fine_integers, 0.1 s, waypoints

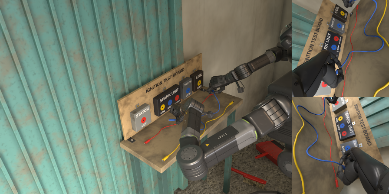R 521 -54 72, 45 -15 -88, 61 78 17, 0, tips 17 37 106, 20 53 108, 7 45 63, -10 43 56, -22 42 51. L 486 274 73, 40 24 -88, -76 63 -17, 0, tips 16 -38 106, 19 -51 108, 6 -45 63, -10 -43 56, -22 -42 51. Base. Camera -371 1053 925, 70 -50 -52, -63 -77 -10
52090,-5363,7250,9127,24875,116,0,1676,3713,10589,1955,5273,10804,676,4455,6260,-995,4292,5616,-2177,4151,5084,48559,27414,7292,-11761,23790,554,0,1635,-3764,10612,1949,-5072,10772,646,-4490,6262,-990,-4271,5581,-2181,-4180,5060,0,0,0

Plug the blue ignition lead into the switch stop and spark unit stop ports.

52680,-3892,7600,7999,25291,800,0,1851,4221,10378,2040,4627,10451,677,4457,6251,-1052,4192,5659,-2121,4092,5176,49464,25541,7602,-10562,24335,-165,138,1810,-4244,10384,1998,-4676,10529,645,-4491,6461,-991,-4271,5680,-2123,-4138,5089,11,16,-1
